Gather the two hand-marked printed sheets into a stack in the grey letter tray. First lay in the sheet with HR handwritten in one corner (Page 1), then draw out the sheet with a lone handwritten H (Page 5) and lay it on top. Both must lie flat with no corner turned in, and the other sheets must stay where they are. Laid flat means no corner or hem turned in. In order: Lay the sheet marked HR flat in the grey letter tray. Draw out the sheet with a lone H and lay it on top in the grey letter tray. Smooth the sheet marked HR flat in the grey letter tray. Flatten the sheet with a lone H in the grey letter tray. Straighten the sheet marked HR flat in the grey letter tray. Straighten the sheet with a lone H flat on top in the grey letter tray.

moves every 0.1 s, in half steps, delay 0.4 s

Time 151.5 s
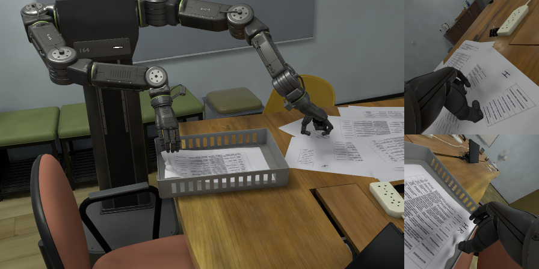C526 R466669574500600500529500404051t513507605i518571605m503571605r490571602l477573592e384614607 L580680597502600499402502517020t514484591i514437591m505464562r492466555l482467550e525599662

R441436502500506500500t500504500m500499500e447440462 L496512501t500497500i500503500m500499500r500500501l501500500
R429426503500508500500t501514498i500493499m500497499e441436462 L496514501t501494498i501506498m500500499r500500499l500500499
R419422505500508500500t500502500i500498500m500499500e433424463 L496514501t500503501i500498501m500500501r500500501l500500501
R406426510500508500500t500497500i500501500e419410466 L497514503t500500499i500502500r499500500l500501500
R393432515502508502500e411396474 L499514504t500503501i500497501r500500501l500500501
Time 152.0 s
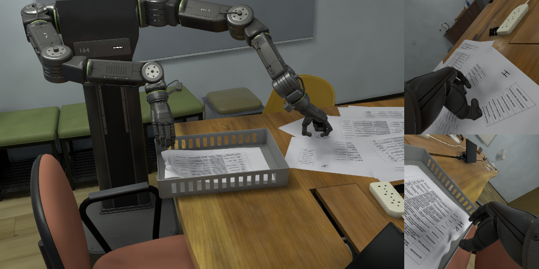C526 R462664574500600500527500404042t513512605i518566605m503566605r490566602l477568592e381612605 L580681598502600499402502517012t514478589i514443590m505464561r492466555l482467549e524600661

R379440520502506502500e404382482 L497514503i500498501
R372446523502506502500t500499500e403374494 L497512503
R367450527e404368508 L496512501
R367452527502506502500e405368523 L498512502
R365452527e403384533
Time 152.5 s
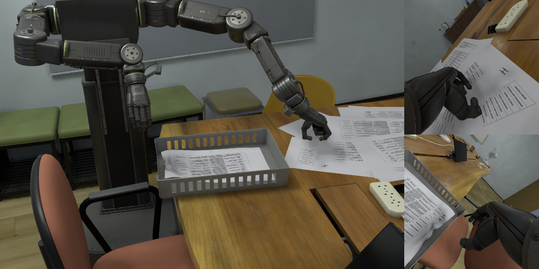C526 R445650575501600499522499402039t513514604i518565605m503565605r490566602l477568592e366596597 L580685598502600499402502517012t514478590i515443591m505464562r492466556l482467550e524602660

R367454527502506502500e395412537
R366454525502506502500e384442539
R371456526 L497498503
R382460523502504502500
R398464520502504502500
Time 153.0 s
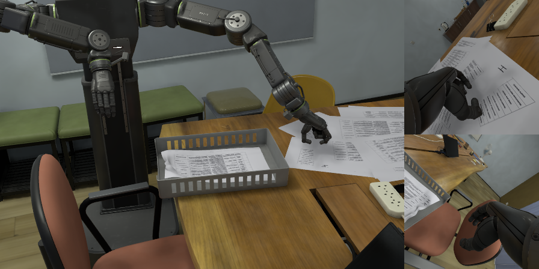C526 R420641580501600499519498402039t513513604i518565605m503565605r490566602l477568592e345571599 L580687597502600499402502517014t514479590i515442591m505464562r492466556l482467550e523604658

R420472517
R439478513
R461486508
hold
hold
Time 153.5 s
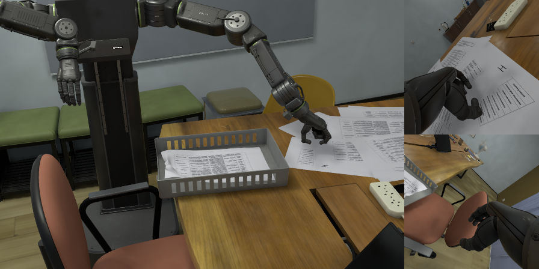C526 R396632584501600499516499401039t513513604i518565605m503565605r490566602l477568592e322562607 L579687598502600499402502517014t514479590i515442591m505464562r492466556l482467550e523604658

hold
R498500502
hold
hold
hold
L496496501
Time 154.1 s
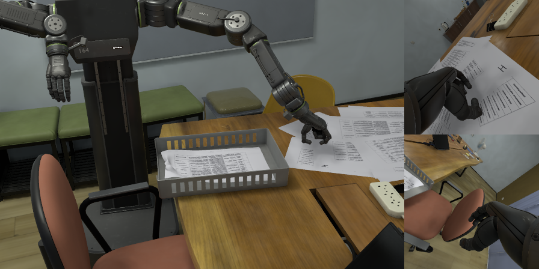C526 R390630585500600500516500401039t513513604i518565605m503565605r490566602l477568592e314562611 L580688597502600499402502517014t514479590i515442591m505464562r492466556l482467550e522604658

L494496501
hold
L497496503
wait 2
L502508502499500496500
L507520503499500494500
L509528502
L507528503499500496500
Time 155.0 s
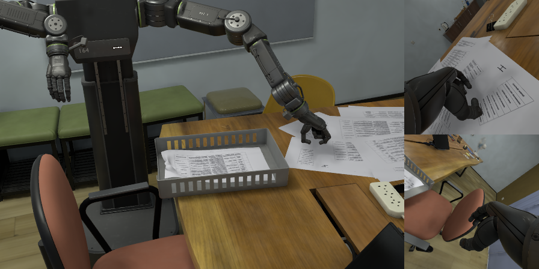C526 R390630585500600500516500401039t513513604i518565605m503565605r490566602l477568592e314562611 L579687598502600499402502517014t514479590i515442591m505464562r492466556l482467550e523604658

L505526503499500496500
L500524502
L500522502
L498520502
L498512502
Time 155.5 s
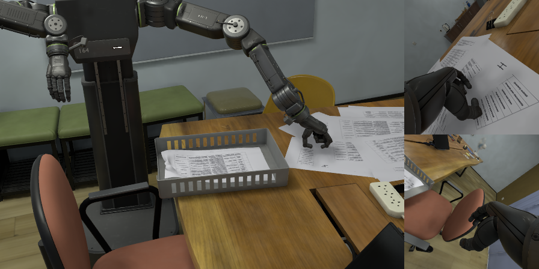C526 R390630585500600500516500401039t513513604i518565605m503565605r490566602l477568592e314562611 L581692598504600499402504517014t514479590i515442591m505464562r492466556l482467550e521607656

L498506502
hold
Lt500500501
hold
hold
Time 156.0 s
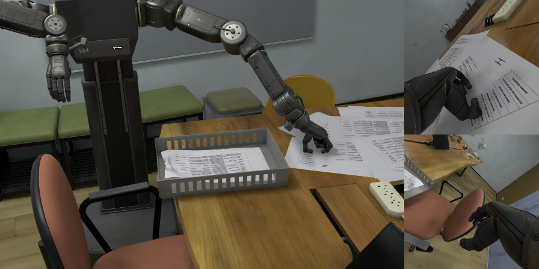C526 R390630585500600500516500401039t513513604i518565605m503565605r490566602l477568592e314562611 L581696598505600499402505517014t514479590i515442591m505464562r492466556l482467550e519611654

L495500503t500496501i500505500
L493500504
L491500504i500505500
L493500504t500498500i500505500
L493500504t500498500i500505500
Li500505500
L493498504t500498500
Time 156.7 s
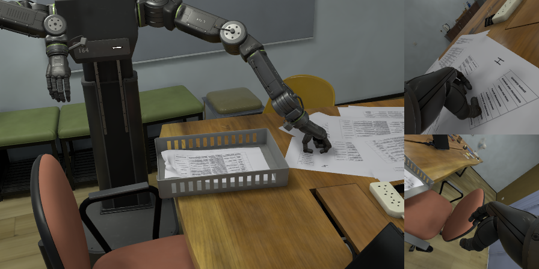C526 R390630585500600500516500401039t513513604i518565605m503565605r490566602l477568592e314562611 L581696598505600499402505517009t514476590i515446592m505464562r492466556l482467550e519611654

Lt500497500
Li500502500
Lt500496500
Lt501498499i501503498
Lt501490495i502510494m500500498r500500498l501500498
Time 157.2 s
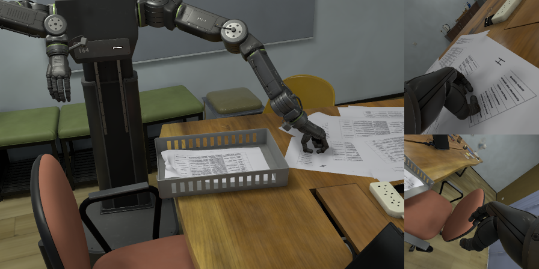C526 R390630585500600500516500401039t513513604i518565605m503565605r490566602l477568592e314562611 L580696598505600499402506517003t514473590i515451592m505464562r492466556l482467550e520610655

Lt502485491i503515490m500500497
Lt502489494i502511494r500500497l501500498
Lt500502502i499495503m500500502r500500501l500500501
Lm500500502
hold
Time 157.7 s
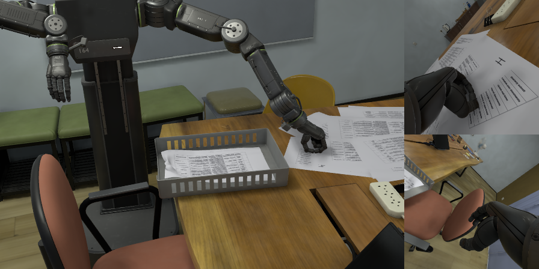C526 R390630585500600500516500401039t513513604i518565605m503565605r490566602l477568592e314562611 L580696598505600499402505517000t515466588i517457589m505464561r492466555l482467549e520610655

Lt500501501m500500501
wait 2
L498490502t500506501i499494501
L497482503t499513500i497487500
L495472503500500502500t499517500i498485500
L490466502501500504500t499511500i499490499
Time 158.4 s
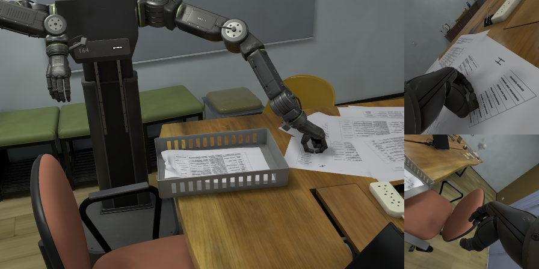C526 R390630585500600500516500401039t513513604i518565605m503565605r490566602l477568592e314562611 L580696598505600499402505517000t515468590i516453591m506464562r492466555l482467550e520610655

L489466504501500506500t500504500i500496500
L486472503501500506500
L489482504
hold
hold
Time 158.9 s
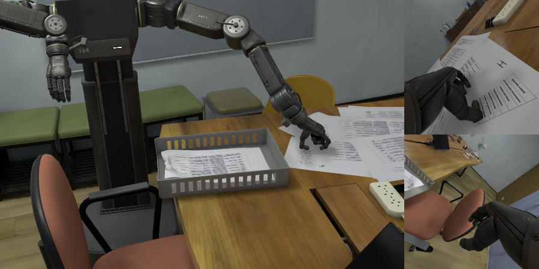C526 R390630585500600500516500401039t513513604i518565605m503565605r490566602l477568592e314562611 L579692598504600499402504517021t514484590i514438591m506464562r492466555l482467550e521608657

hold
hold
L506508499
L514518497
L516528497
L512530497
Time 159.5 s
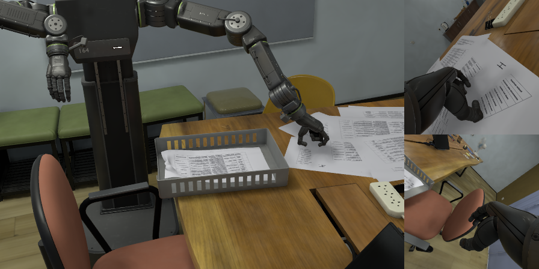C526 R390630585500600500516500401039t513513604i518565605m503565605r490566602l477568592e314562611 L578690598502600500402502517020t514483590i514437592m506464562r492466555l482467550e523605659

L506528501
L502524502
hold
L498506502
hold
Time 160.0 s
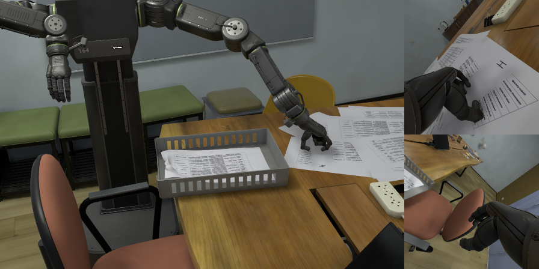C526 R390630585500600500516500401039t513513604i518565605m503565605r490566602l477568592e314562611 L580694598502600500402502517020t514483590i514437592m506464562r492466555l482467550e520609656

Lt499500500
Li499500501
Lt499500501
Lt500496501i500503501
L495506503i500505501
